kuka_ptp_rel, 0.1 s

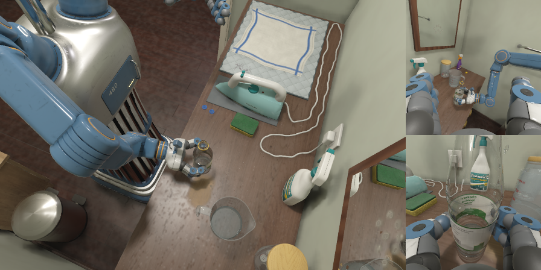R joints 23 89 1 104 150 85 -118, 517 -115 87, 95 22 -21, 23 -97 0, 52, tips 0 -39 115, 15 36 118, -15 36 117. L joints 25 25 -8 130 74 76 -54, 397 145 439, 37 -93 -7, -88 -37 31, 115, tips 0 72 116, 15 -71 117, -15 -71 117. Torso joints 416. Camera 616 -382 880, -14 40 -90, 93 38 2

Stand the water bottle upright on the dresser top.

R: PTP_REL {A1 -0.05, A2 0.15, A3 -0.07, A4 -0.24, A5 0.13, A6 -0.18, A7 -0.09}
R: GRIP(37.7)
